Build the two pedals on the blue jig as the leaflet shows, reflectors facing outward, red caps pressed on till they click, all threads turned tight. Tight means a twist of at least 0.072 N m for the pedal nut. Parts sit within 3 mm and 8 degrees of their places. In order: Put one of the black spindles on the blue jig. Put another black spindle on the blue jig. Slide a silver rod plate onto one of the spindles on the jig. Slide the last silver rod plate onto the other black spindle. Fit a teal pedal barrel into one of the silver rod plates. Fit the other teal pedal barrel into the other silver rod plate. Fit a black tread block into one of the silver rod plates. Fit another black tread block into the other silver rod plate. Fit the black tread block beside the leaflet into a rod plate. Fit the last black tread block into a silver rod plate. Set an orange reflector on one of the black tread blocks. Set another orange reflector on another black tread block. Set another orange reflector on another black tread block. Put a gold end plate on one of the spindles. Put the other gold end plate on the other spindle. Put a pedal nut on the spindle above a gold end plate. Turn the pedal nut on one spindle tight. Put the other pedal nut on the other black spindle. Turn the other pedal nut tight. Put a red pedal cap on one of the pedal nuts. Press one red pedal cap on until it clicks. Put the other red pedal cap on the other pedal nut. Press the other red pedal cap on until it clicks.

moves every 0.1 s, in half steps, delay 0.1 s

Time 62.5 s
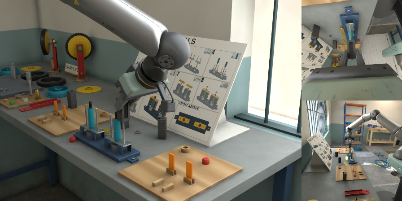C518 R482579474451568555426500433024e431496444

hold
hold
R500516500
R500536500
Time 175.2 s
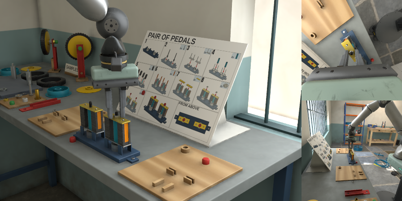C518 R478588479500600500411500454020e408471472

R499500502500388500500
R500500500500386500500
R501500498500388500500
R500500500500388500500
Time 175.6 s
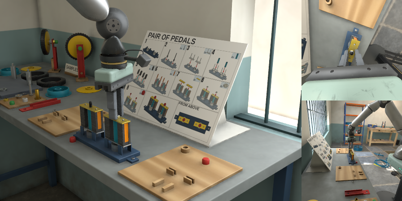C518 R478588479500600500478500403020e410471465

R500498500500388500500
R500500500500386500500
R500500500500386500500e507506458
R500500500500388500500
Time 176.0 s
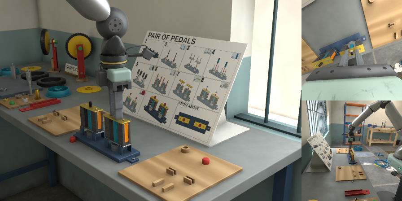C518 R478588479500600500561500421020e411471457

R501500498500388500500
R500500500500388500500
R500500500500388500500
R500500500500388500500
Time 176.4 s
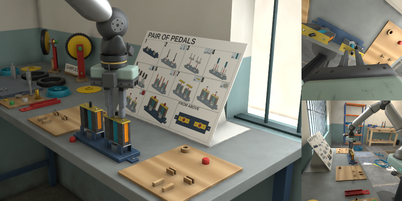C518 R478587479500600500600500495020e413473449

R500500500500388500500
R500500500500388500500
R500500500500388500500
R500500500500388500500e510518455
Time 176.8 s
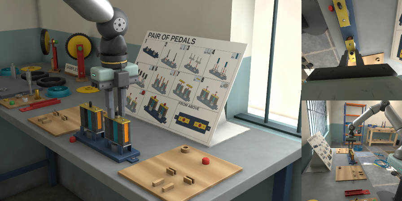C518 R478587479500600500568500573020e415476441

R500500500500388500500
R500500500500402500500
R500500500500446500500
R500500500500484500500
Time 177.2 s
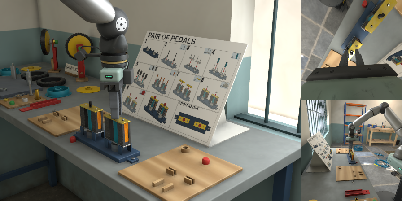C518 R478587479500600500508500600020e416479434

R500500500
hold
R500500500500502500488
R500500500
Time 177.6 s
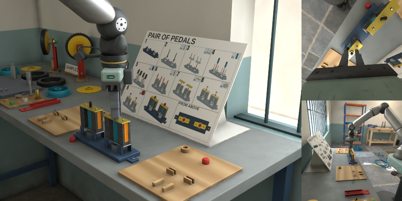C518 R478587479500600500507500600017e416479434

hold
hold
R500500500500514500500
R500500500500556500494
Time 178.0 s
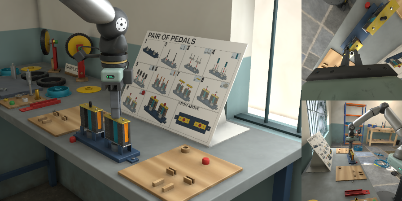C518 R478587479500600500511500599013e416479434

R500500500500594500500
R500500500500608500500
R500502500500610500500
R500502500500610500500
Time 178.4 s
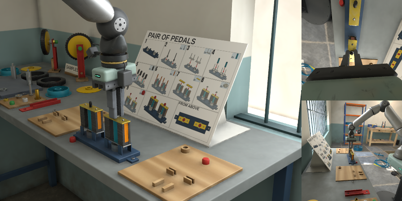C518 R478587479500600500578500563013e414475442

R500502500500610500500
R500502500500610500500
R500502500500610500500
R500502500500610500500e495494530
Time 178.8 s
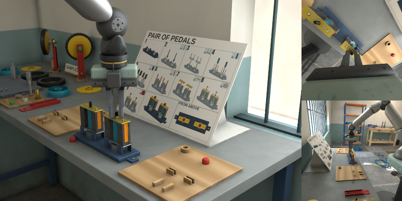C518 R478587479500600500598500482013e412472451

R500502500500610500500
R500502500500610500500
R500502500499610502500
R500502500500610500500
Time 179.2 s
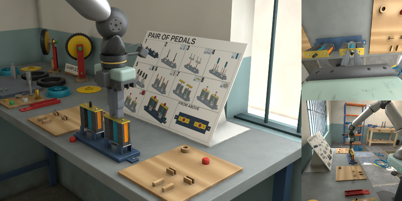C518 R478587479500600500551500414013e411471458

R500502500500610500500
R499502502500610500500
R500502500500610500500
R500502500502610501500
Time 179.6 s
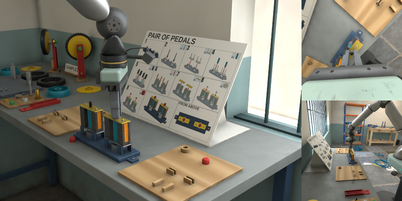C518 R478587479500600500469500405013e409471466

R500502500502610501500
R499502502500610500500
R499502502500610500500e497504528
R500502500500608500500
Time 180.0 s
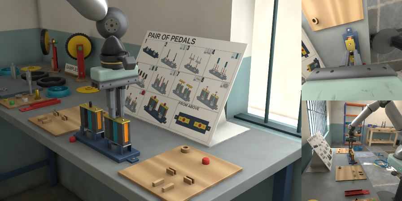C518 R478587479500600500408500461013e408471473

R500502500499602502500
R499502502499582502500
R500502500500564500500
R500502500500558500500
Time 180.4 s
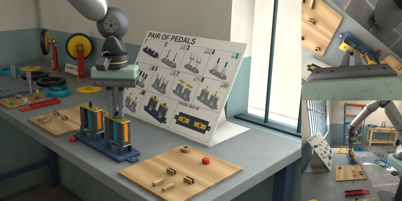C518 R478587479500600500403500525014e407472479

R500502500500558500500
R500502500500558500500
R498502499500556500500
R500502500500556500500
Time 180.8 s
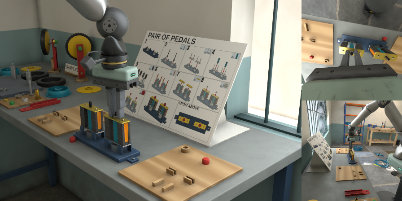C518 R478587479500600500423500564015e406473483

R500502500500550500500
R500502500500528500500
hold
hold
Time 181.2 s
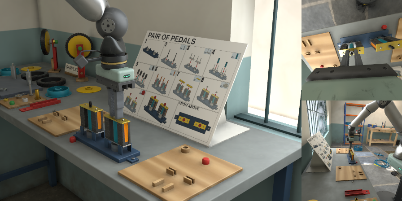C518 R478587479500600500440500580015e406474486

hold
hold
hold
hold
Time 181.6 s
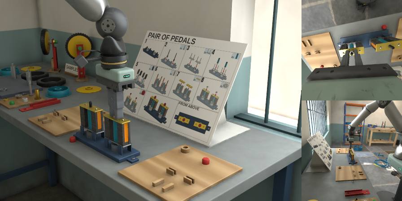C518 R478587479500600500440500580015e406474486

R500500500500500500510
R500500500500500500509
hold
hold
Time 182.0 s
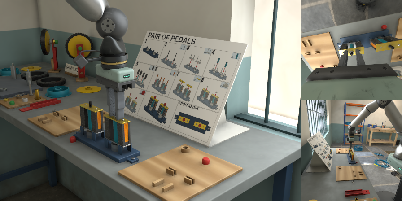C518 R478588479500600500440500580024e406474486

R500494500500498500500
R500474500500496500500
R496458507500488500500
R482454524500466500500
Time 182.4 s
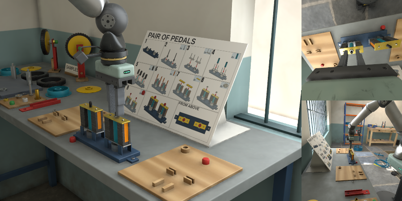C518 R477582479500600500436500577024e403472485

R470460543500440500500
R455476563500418500500
R445492573499406502500
R447502573500402500500
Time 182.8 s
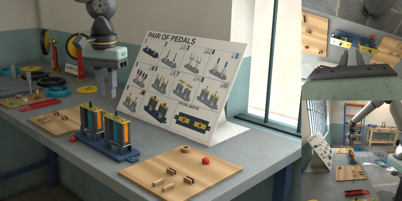C518 R468577492500600500404500529024e395465483

R450508570500400500500
R451510566500400500500
R455512563500400500500
R456514559500398500500e498496493
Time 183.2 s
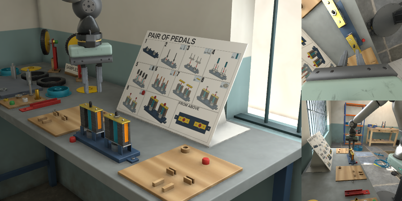C518 R457579507501600500412501453024e390463483

R456516559499398502500
R458516558500400500500
R458518558500400500500
R459518556500400500500
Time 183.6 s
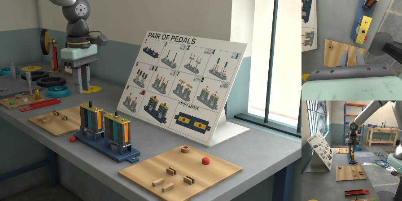C518 R447582520500600500471500404024e391463483

R459518556500400500500
R459520556500400500500
R458520558500400500500
R458520560500400500500
